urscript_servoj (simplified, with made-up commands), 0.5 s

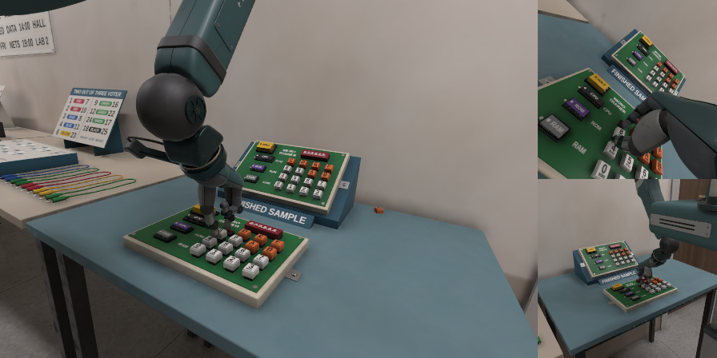R joints -5 76 138 -71 2, 343 40 50, 0 3 -100, 100 5 0, 8, tips 15 32 124, 16 65 125, 6 44 73. Torso joints 842. Base. Camera 22 -249 272, 82 50 -29, 53 -85 5
servoj([-0.0825, 1.3209, 2.4123, -1.2379, 0.0425])
rq_move(235)
set_thumb([0.015, 0.032, 0.124])
set_index([0.016, 0.065, 0.125])
set_middle([0.006, 0.044, 0.073])
set_torso([0.842])
set_base([0.000, 0.000, 0.0000])

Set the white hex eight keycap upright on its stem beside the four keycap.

servoj([-0.0845, 1.3253, 2.4125, -1.2443, 0.0440])
rq_move(170)
set_thumb([0.016, 0.010, 0.124])
set_index([0.015, 0.072, 0.125])
set_middle([0.006, 0.043, 0.073])
set_base([0.000, 0.000, 0.0001])
